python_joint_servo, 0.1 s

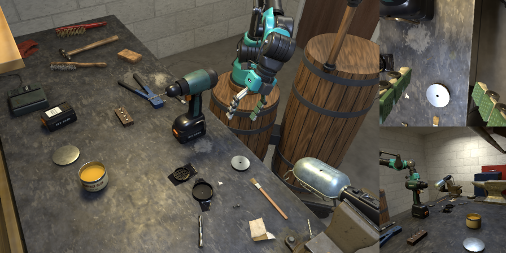R joints -98 11 104 -18 82 -23, 202 570 138, 28 18 -94, -79 -51 -34, 86. Camera 197 1371 829, 16 -70 -69, -97 -23 1
arm.servo_j([-1.713, 0.192, 1.822, -0.314, 1.429, -0.410])
arm.gripper.move(0.086)

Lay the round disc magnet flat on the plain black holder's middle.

arm.servo_j([-1.672, 0.208, 1.847, -0.209, 1.351, -0.348])
